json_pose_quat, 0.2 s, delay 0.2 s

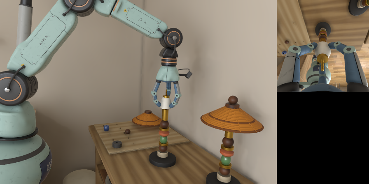R 527 -16 1068, -1 1 -100, -44 -90 0, 36, tips 0 -26 146, 21 13 145, -25 12 146. Base. Camera 257 -797 1265, 19 96 -19, 98 -19 3
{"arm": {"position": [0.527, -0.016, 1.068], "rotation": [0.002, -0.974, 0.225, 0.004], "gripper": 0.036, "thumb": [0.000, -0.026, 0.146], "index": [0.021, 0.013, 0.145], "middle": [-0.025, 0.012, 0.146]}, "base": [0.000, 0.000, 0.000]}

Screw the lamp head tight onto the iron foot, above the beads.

{"arm": {"position": [0.526, -0.017, 1.067], "rotation": [0.001, -0.799, 0.602, 0.003], "gripper": 0.022, "thumb": [0.000, -0.005, 0.137], "index": [-0.003, 0.001, 0.132], "middle": [0.001, -0.001, 0.133]}}
